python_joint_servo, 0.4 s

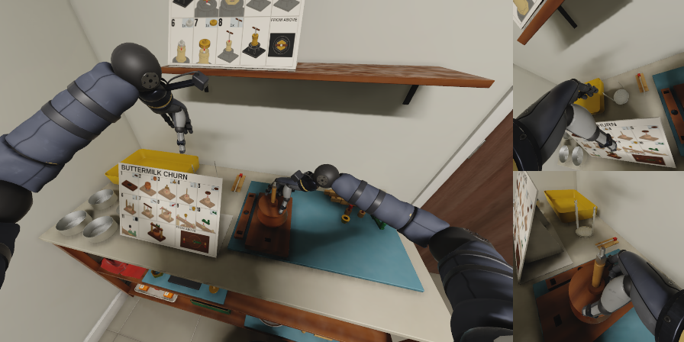R joints 49 51 -54 101 76 -51 28, 555 -144 151, -15 46 -87, 94 33 1, 58, tips 15 -3 124, 15 96 126, 6 44 74, -10 41 65, -22 40 58. L joints 93 29 -63 90 60 -98 51, 615 125 405, 0 0 -100, -100 0 0, 96, tips 15 12 123, 21 -106 124, 4 -106 125, -13 -107 122, -28 -104 102. Torso joints 705. Base. Camera 135 -13 648, 77 -12 -63, -15 -99 0
right.servo_j([0.850, 0.883, -0.944, 1.762, 1.327, -0.888, 0.496])
right.gripper.move(0.058)
right.move_thumb(0.015, -0.003, 0.124)
right.move_index(0.015, 0.096, 0.126)
right.move_middle(0.006, 0.044, 0.074)
right.move_ring(-0.010, 0.041, 0.065)
right.move_little(-0.022, 0.040, 0.058)
left.servo_j([1.622, 0.509, -1.094, 1.568, 1.055, -1.708, 0.898])
left.gripper.move(0.096)
left.move_thumb(0.015, 0.012, 0.123)
left.move_index(0.021, -0.106, 0.124)
left.move_middle(0.004, -0.106, 0.125)
left.move_ring(-0.013, -0.107, 0.122)
left.move_little(-0.028, -0.104, 0.102)
torso.move(0.705)
base.move(0.000, 0.000, 0.000)

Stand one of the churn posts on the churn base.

right.servo_j([0.880, 0.891, -0.930, 1.786, 1.338, -0.926, 0.522])
right.move_middle(0.006, 0.044, 0.073)
right.move_ring(-0.010, 0.040, 0.066)
right.move_little(-0.021, 0.039, 0.060)
left.servo_j([1.622, 0.510, -1.094, 1.569, 1.055, -1.708, 0.899])
